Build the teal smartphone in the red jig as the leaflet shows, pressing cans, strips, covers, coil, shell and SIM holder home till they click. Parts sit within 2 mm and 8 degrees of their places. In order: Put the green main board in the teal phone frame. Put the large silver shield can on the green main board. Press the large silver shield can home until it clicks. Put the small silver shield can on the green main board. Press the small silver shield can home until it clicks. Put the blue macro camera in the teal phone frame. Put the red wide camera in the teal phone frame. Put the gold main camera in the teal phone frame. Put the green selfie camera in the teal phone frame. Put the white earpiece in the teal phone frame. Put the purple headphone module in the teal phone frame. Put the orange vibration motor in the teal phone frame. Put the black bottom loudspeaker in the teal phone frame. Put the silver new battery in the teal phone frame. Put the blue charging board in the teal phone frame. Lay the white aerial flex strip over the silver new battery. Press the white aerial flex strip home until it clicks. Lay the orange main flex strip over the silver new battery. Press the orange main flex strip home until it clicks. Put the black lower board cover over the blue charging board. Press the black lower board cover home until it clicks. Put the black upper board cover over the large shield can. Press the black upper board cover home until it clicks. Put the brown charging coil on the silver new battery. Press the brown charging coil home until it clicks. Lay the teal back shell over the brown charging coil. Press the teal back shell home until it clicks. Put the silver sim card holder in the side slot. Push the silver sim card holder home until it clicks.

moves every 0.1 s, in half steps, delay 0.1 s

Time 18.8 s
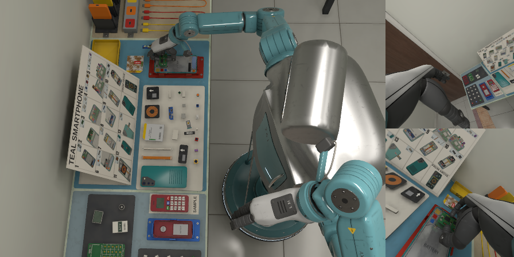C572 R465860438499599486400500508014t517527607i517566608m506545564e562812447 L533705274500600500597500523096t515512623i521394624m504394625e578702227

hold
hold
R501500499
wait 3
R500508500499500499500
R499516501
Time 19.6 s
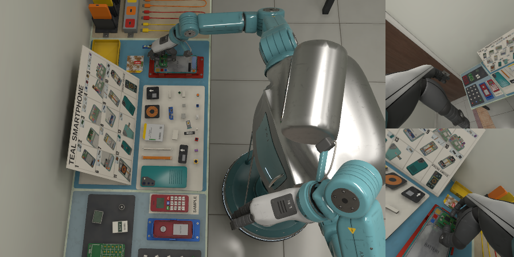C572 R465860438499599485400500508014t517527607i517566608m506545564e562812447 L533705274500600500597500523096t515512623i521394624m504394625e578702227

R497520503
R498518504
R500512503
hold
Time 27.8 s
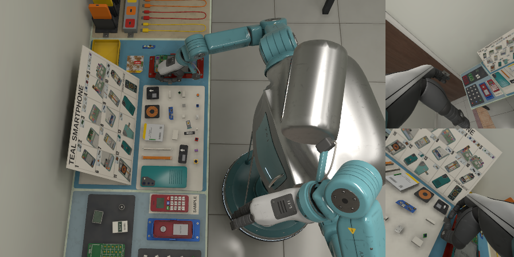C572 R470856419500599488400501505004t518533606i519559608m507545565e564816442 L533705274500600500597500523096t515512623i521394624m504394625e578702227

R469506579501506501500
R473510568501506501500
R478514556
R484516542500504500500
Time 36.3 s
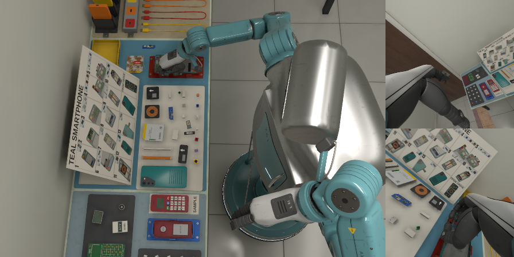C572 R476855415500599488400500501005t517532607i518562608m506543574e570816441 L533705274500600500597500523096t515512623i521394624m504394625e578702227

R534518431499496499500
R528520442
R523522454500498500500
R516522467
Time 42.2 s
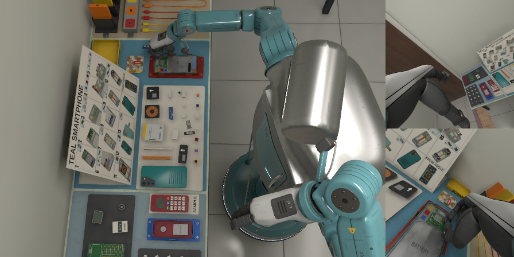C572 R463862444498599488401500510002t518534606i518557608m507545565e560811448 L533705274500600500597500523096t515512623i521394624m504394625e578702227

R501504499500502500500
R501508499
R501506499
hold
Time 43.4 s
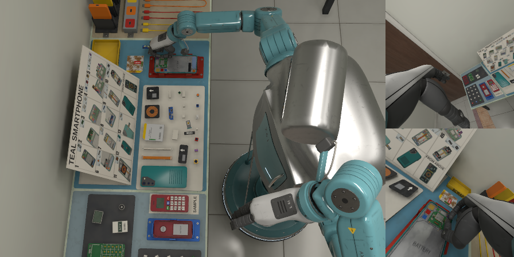C572 R463863443499599488401500511002t518534607i519557608m507545565e560812447 L533705274500600500597500523096t515512623i521394624m504394625e578702227

Rt500497500i500502500
Rt500499500i499503500m500499504
Rm500500506
R500496500500498500500i500502500m500499507
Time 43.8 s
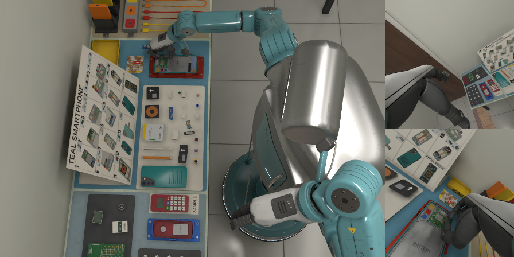C572 R463863443499599488401500511005t517532607i518560607m507544567e560812447 L533705274500600500597500523096t515512623i521394624m504394625e578702227

R500492500500496500500m500500505
R500488506500494500500
R501486510500492500500m500500502
R502490511501492501500
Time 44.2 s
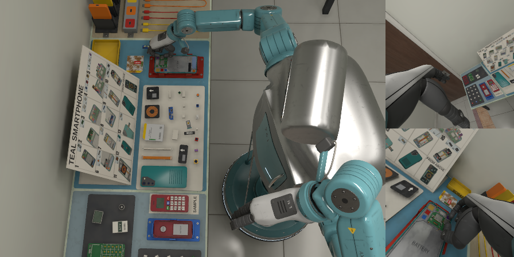C572 R463861444499599488400500508005t517532607i518561608m507544573e560810449 L533705274500600500597500523096t515512623i521394624m504394625e578702227

R501494507
R501498504499498501500
hold
hold
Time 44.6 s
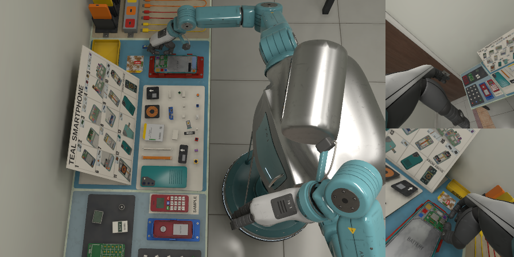C572 R464860446499599488400499505005t517532607i518561608m507543574e560809450 L533705274500600500597500523096t515512623i521394624m504394625e578702227

hold
R499504493501508499500
R499510490501514499500
R499514490500518500500
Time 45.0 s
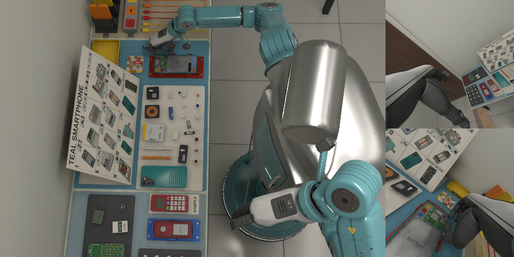C572 R463861445499599488400500508005t517532607i518561608m507543574e560810449 L533705274500600500597500523096t515512623i521394624m504394625e578702227

R500516494500518500500
R500512497500514500500
R500506497
R500502500500502500500
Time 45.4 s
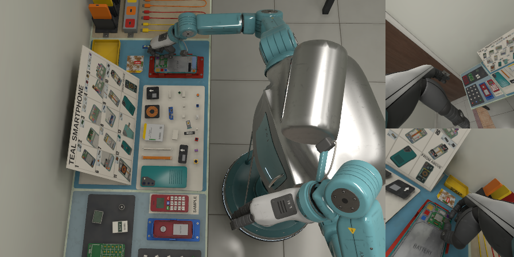C572 R463864444497599488402500519005t517532607i518561608m507543574e561814445 L533705274500600500597500523096t515512623i521394624m504394625e578702227

hold
R500500500
hold
Rt500503499i500498500
Rt500505499i500495500
Rt500505500
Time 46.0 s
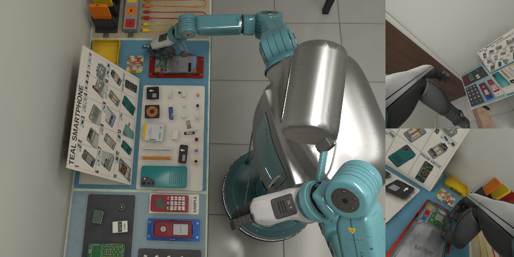C572 R463864443497599488402500520002t517535606i518559608m507543574e561814445 L533705274500600500597500523096t515512623i521394624m504394625e578702227

Ri500495500
Rt500499499i500499499
Rt501501497i501497497m500500497
hold
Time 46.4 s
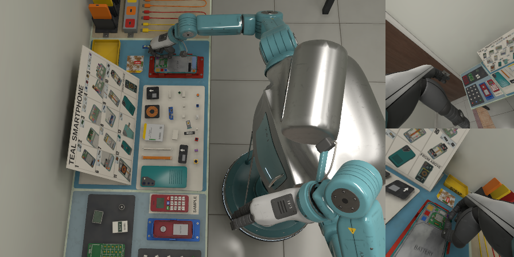C572 R463864443497599488402500520001t518534606i518557608m507543573e561814445 L533705274500600500597500523096t515512623i521394624m504394625e578702227

R500498500t500504499i500497499m500500497
R500494500i500497499m500500497
R500492500m500500497
R500492500m500500497
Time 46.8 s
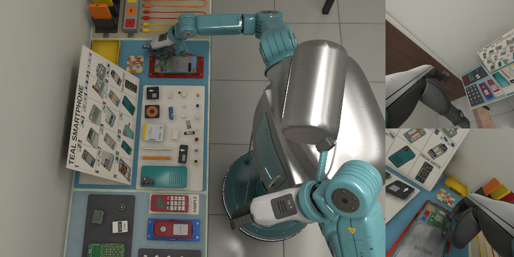C572 R463863443497599488402500520001t517535607i518557608m507543569e561813446 L533705274500600500597500523096t515512623i521394624m504394625e578702227

R500494500
Rm500500497
hold
hold
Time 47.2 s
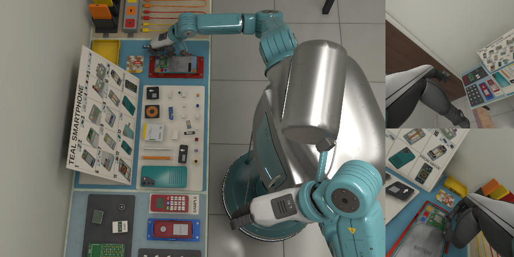C572 R463862443497599488402500520001t517535607i518557608m507544566e561813446 L533705274500600500597500523096t515512623i521394624m504394625e578702227

R499504501500496500500t501504498m500501499
R499508501499492499500
R499506501499492499500
R500504500
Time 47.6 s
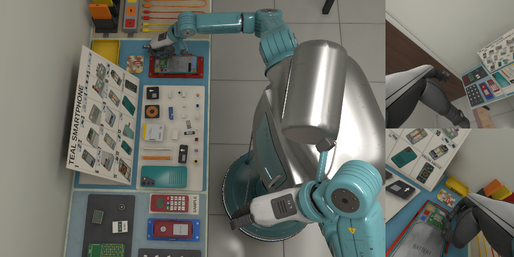C572 R463863444499599488401501515001t518535607i518557608m507544565e560812447 L533705274500600500597500523096t515512623i521394624m504394625e578702227

R500502500500498500500
hold
hold
R501500499500498506500
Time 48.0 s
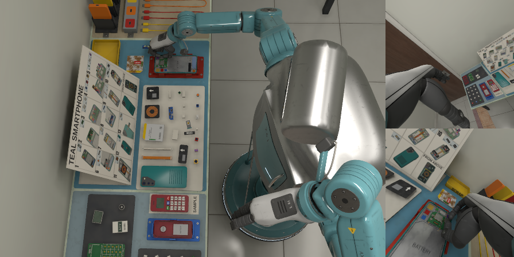C572 R463863444499599488401501515001t518535607i518557608m507544565e560812447 L533705274500600500597500523096t515512623i521394624m504394625e578702227

R501498499497496511500
R503498500492494518500
R503500500490494522500
R503500500492494521500
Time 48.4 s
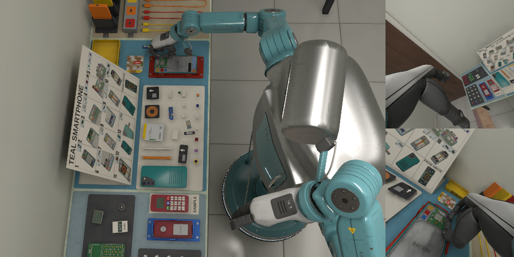C572 R463863444487598483401489511001t518535607i518558608m507544565e565813446 L533705274500600500597500523096t515512623i521394624m504394625e578702227

R503500500495494515500
R501498499497496508500
hold
R500500500499500501500
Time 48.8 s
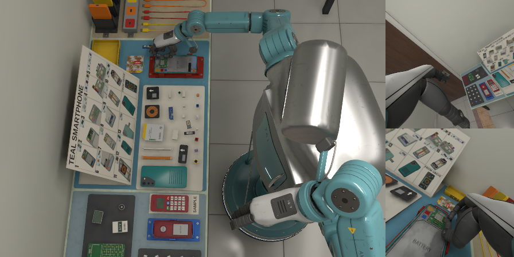C572 R463863443481596480402482509001t518535606i518558608m507544565e567812446 L533705274500600500597500523096t515512623i521394624m504394625e578702227

hold
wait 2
Rt500502499i500498499
Rt500499500i500499500
Ri500501500
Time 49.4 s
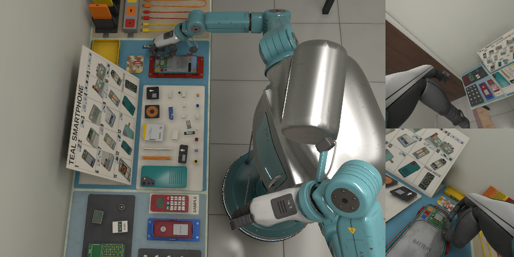C572 R463863444480596480402482509001t518535606i518558608m507544565e567812446 L533705274500600500597500523096t515512623i521394624m504394625e578702227

Rt500498500i500502500
Rt500498500i500503500
Rt500499500m500499504
Rm500500506
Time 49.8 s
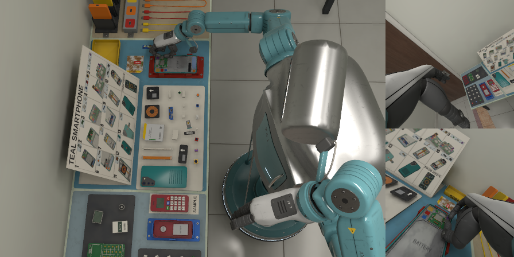C572 R463863443480596480402482509004t518533606i518560608m507544565e567812446 L533705274500600500597500523096t515512623i521394624m504394625e578702227

Rm500500506
R500498500501500499500m499500505
R500498500502500496500m499500504
R497494500505498490500m500500502
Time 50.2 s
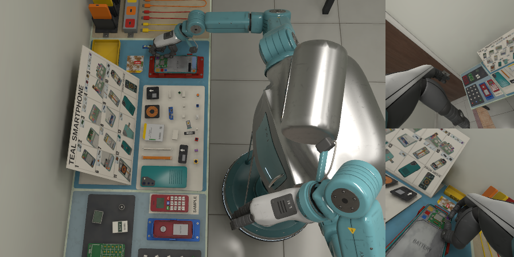C572 R463863443481596480402482509004t518533606i518561608m506544572e567812446 L533705274500600500597500523096t515512623i521394624m504394625e578702227

R497490503508496485500m500500501
R498488504509496481500m500500501
R500490506509496481500
R500494506508498485500
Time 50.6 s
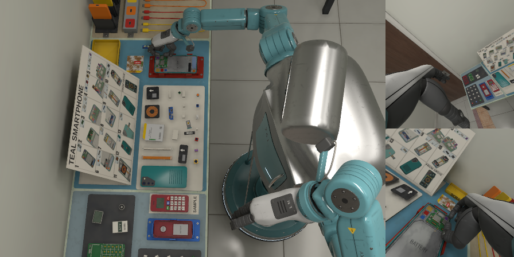C572 R463861444493599485400494506004t518533606i518561608m506544574e562809450 L533705274500600500597500523096t515512623i521394624m504394625e578702227

R500496506505498490500
R500498503
R499500501500500497500
hold
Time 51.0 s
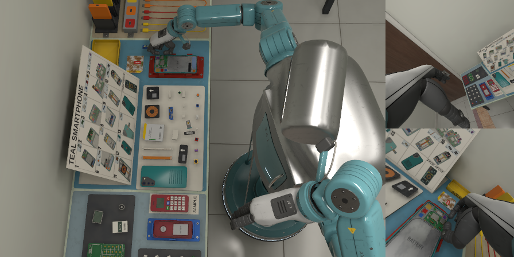C572 R464860445499599488400500504004t518533606i518561608m506544574e560807451 L533705274500600500597500523096t515512623i521394624m504394625e578702227

R500500500
hold
R500502497
R498508491
R498512489
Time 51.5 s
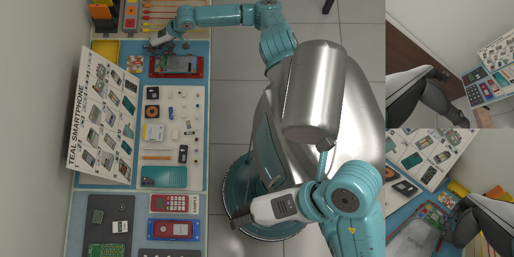C572 R464860445500599488400500505004t518533606i518561608m506544574e559808451 L533705274500600500597500523096t515512623i521394624m504394625e578702227

R498516491501502501500
R499514496
R500510497
hold
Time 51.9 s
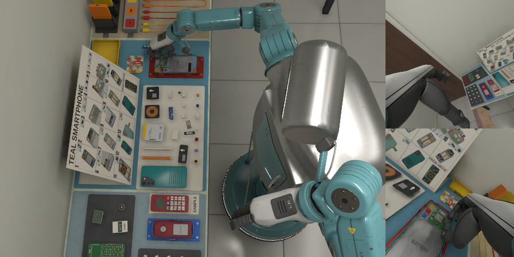C572 R463863443499599488400500505004t518533606i518561608m506544574e559809449 L533705274500600500597500523096t515512623i521394624m504394625e578702227

hold
Rt500502501i500497500
Rt500504501i500495500
Rt500504500i500495500
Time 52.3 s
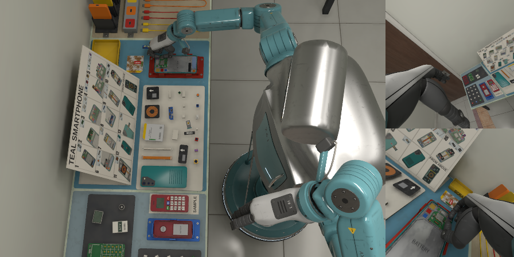C572 R463863443499599488400500505002t518534606i518559608m506544574e559809449 L533705274500600500597500523096t515512623i521394624m504394625e578702227

Ri501494500
Ri500499499
Rt500501501
Rt500502501i500501499
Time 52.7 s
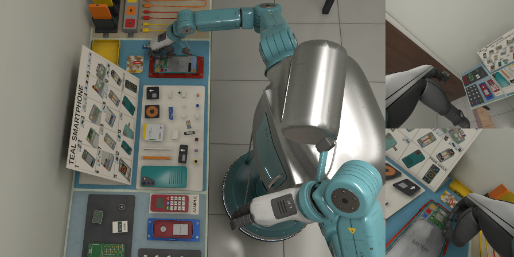C572 R463863443499599488400500505000t518538606i519556609m506544574e559809449 L533705274500600500597500523096t515512623i521394624m504394625e578702227

Rt500503501
hold
Rt500504500
Rt500500499i500498499m500500499
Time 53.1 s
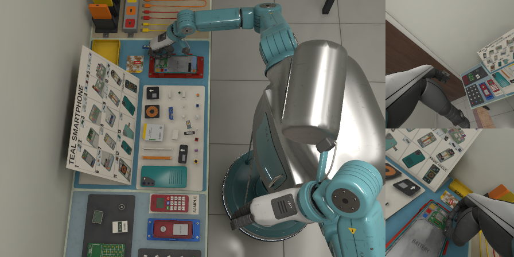C572 R463863443499599488400500505000t518541606i519557608m506544574e559809449 L533705274500600500597500523096t515512623i521394624m504394625e578702227

Rt501500499i501496498m500500497
hold
Rt500501499i500496498m500500497
Rm500500497
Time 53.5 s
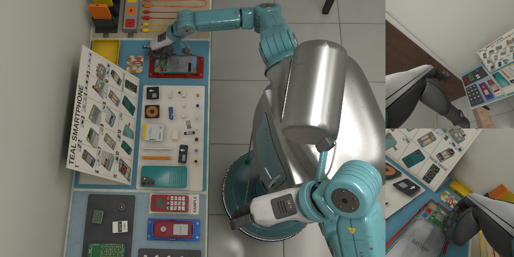C572 R463864443499599488400500505000t518542605i519556607m506544572e559809449 L533705274500600500597500523096t515512623i521394624m504394625e578702227

Rm500500497
Rm500500497
Rm500500497
Rm500500497
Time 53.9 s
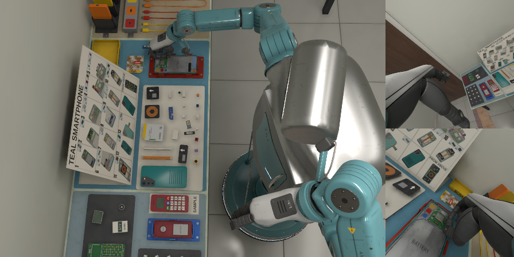C572 R463864443499599488400500505000t518542605i519555607m506544568e559809449 L533705274500600500597500523096t515512623i521394624m504394625e578702227

hold
R503494500t500498501i500500499m500500501
R503488500t500493502i500504500m500499505
R503486503t500490502i499507501m500500504
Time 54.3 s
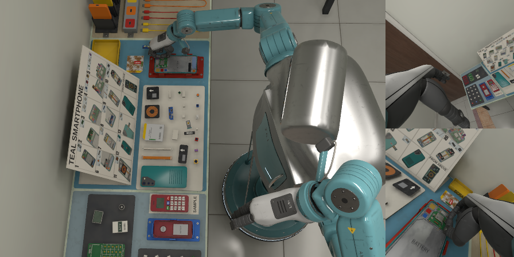C572 R463863443499599488400500505000t518541605i519556607m506544567e560809450 L533705274500600500597500523096t515512623i521394624m504394625e578702227

R501486507i499506501
R501490510497498500500m500500502
R499492511m500500502
R500496508m500500502
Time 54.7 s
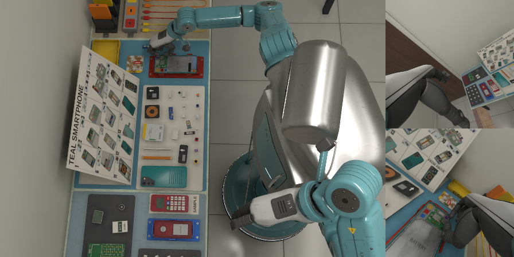C572 R464861445499599487400500505006t518532607i518562608m506543571e560807451 L533705274500600500597500523096t515512623i521394624m504394625e578702227

Rm500500502
Rm500500502
Rm500500502
hold
R500506494
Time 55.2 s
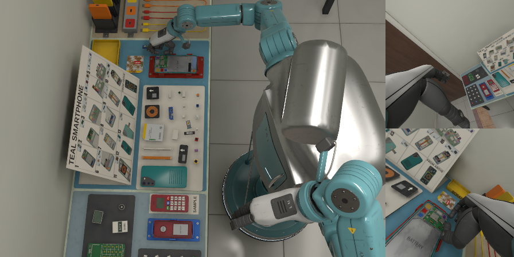C572 R464860446499599487400500505006t518532607i518562608m506543574e560807451 L533705274500600500597500523096t515512623i521394624m504394625e578702227

R499510487501502499500
R498514489
R498514491
R499512496
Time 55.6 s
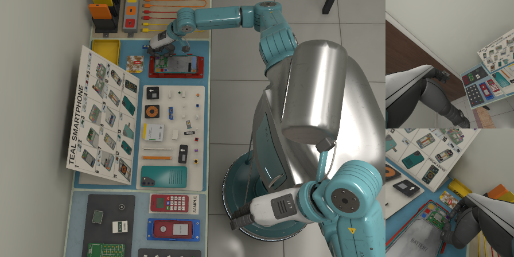C572 R463863443500599488400500505006t518532607i518562608m506543574e559809450 L533705274500600500597500523096t515512623i521394624m504394625e578702227

R501508499
hold
hold
hold
Rt500505500i501495500
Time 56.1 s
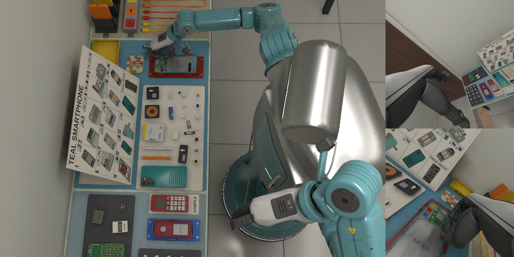C572 R463864443500599488400500505006t518532607i518562608m506543574e559809450 L533705274500600500597500523096t515512623i521394624m504394625e578702227

hold
Ri501495500
Ri501495500
Rt500499499i500498499
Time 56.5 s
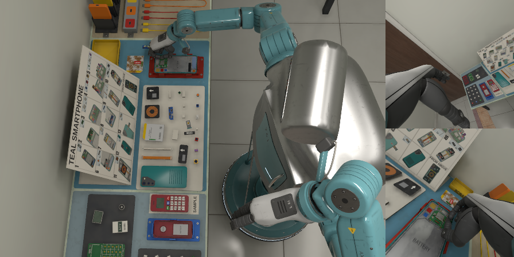C572 R463864443500599488400500505000t518535607i519558609m506543574e559809450 L533705274500600500597500523096t515512623i521394624m504394625e578702227

Rt500501497i500497497m500500497
R500502500
Rt500504498i500496498m500500497
Rm500500497
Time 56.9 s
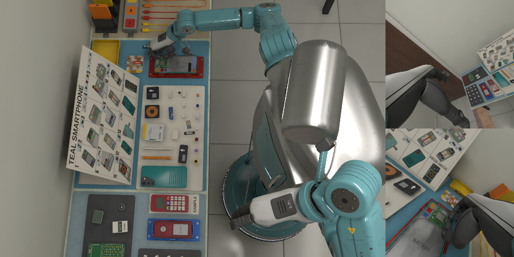C572 R463864443500599488400501505001t518535606i518558608m506543571e559809450 L533705274500600500597500523096t515512623i521394624m504394625e578702227

Rm500500497
Rm500500497
Rm500500497
hold
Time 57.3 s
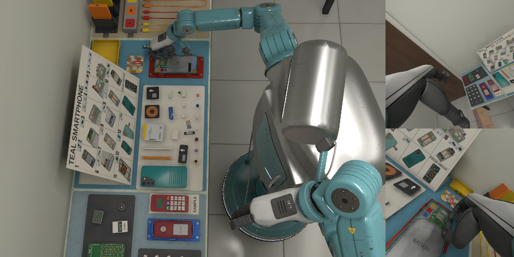C572 R463864443500599488400500505001t517535606i518557608m507544567e559809450 L533705274500600500597500523096t515512623i521394624m504394625e578702227

Rt500502499i500498499m500500499
Rt500499500i500499500m500500502
Ri500501500m500500502
Rt500498500i500502500
Ri500503500
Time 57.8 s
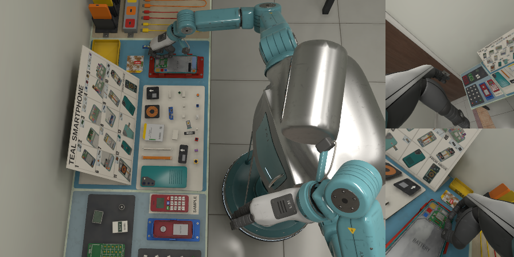C572 R463864443500599488400500505002t517534606i518558608m507543568e559809450 L533705274500600500597500523096t515512623i521394624m504394625e578702227

Rm500500502
R500498500m500500504
R500494500m500500504
R500488503m500500503
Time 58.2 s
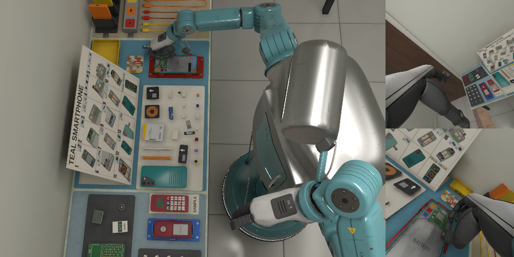C572 R463864443500599488400500505004t517532606i518560608m507543571e559809450 L533705274500600500597500523096t515512623i521394624m504394625e578702227

R500484508500498500500m500500502
R499484511m500500502
R501490510
R501494507
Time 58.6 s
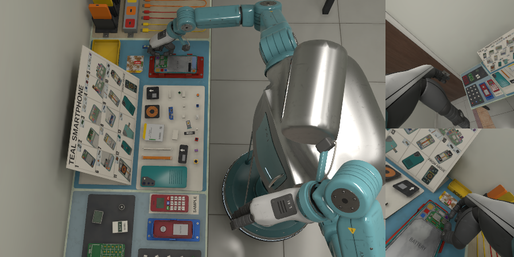C572 R464861445500599488400500505004t517532606i518561608m507543574e560807451 L533705274500600500597500523096t515512623i521394624m504394625e578702227

R500498503
hold
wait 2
Rt500505501i500495500
R500502497
